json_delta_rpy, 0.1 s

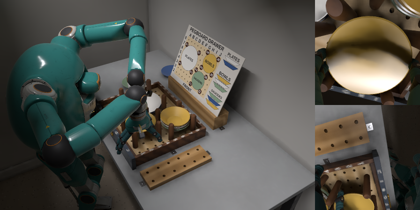R 386 -289 164, -1 1 -100, -94 -33 1, 126, tips 0 -83 141, 12 82 142, -12 82 142. L 374 -86 104, 2 3 -100, 73 -69 -1, 126, tips 0 77 144, 12 -73 146, -12 -72 145. Base. Camera 486 -1063 974, -3 78 -62, 100 2 -2

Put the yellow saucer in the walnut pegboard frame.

{"left": {"position": {"x": -0.5, "y": 0.0, "z": -9.4}, "grip": 0.93}}
